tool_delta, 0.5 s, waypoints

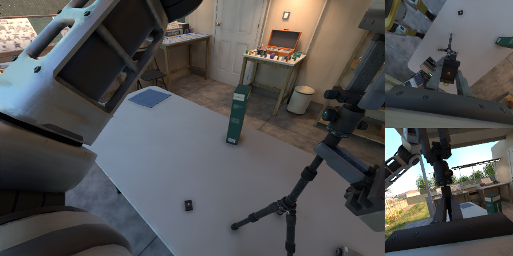R 241 214 218, -61 -29 74, 77 -1 63, 12. L 242 105 217, 0 100 0, 27 0 96, 33. Base. Camera 623, 0 61 79, 100 0 0

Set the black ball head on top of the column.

R500501500500500500497 L500500502500501618493 B500500500
